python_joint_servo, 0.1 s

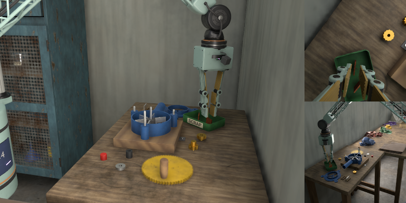R joints -18 46 86 0 49 78, 864 277 65, 0 0 -100, -87 -50 0, 22. Torso joints 30. Base. Camera 877 -734 407, -22 93 -30, 97 23 1
arm.servo_j([-0.321, 0.796, 1.497, 0.001, 0.848, 1.367])
arm.gripper.move(0.022)
torso.move(0.030)
base.move(0.000, 0.000, 0.000)

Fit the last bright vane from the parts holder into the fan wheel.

arm.servo_j([-0.348, 0.737, 1.556, 0.001, 0.849, 1.465])
